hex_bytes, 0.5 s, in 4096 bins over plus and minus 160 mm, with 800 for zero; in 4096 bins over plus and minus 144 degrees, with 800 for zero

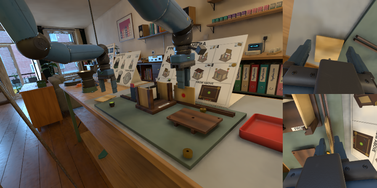R 160 142 557, 0 100 -1, 80 1 61, 24. L -215 185 788, 0 100 0, 81 0 -59, 92. Base. Camera 240, -3 28 96, 99 11 0

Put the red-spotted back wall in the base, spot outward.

8017FE836800800800BED800800800800800800045800800800
